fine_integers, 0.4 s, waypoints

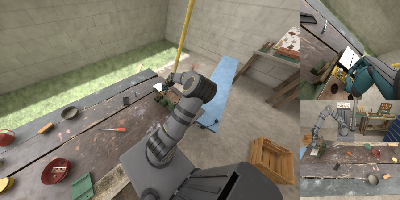R 385 -353 942, -13 -3 -99, 95 -28 -11, 2, tips 14 27 90, 15 48 91, 5 37 56. Base. Head -38 52. Camera -3 111 1559, 49 -39 -78, -62 -78 0
38488,-35335,94211,-24652,-18544,1878,244,1377,2737,8978,1545,4754,9110,549,3728,5648,0,0,0,-6689,8994

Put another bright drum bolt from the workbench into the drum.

38397,-35375,94123,-29775,-8886,2623,0,1474,3009,8940,1555,4509,9062,549,3730,5639,-5,-16,0,-6532,8989
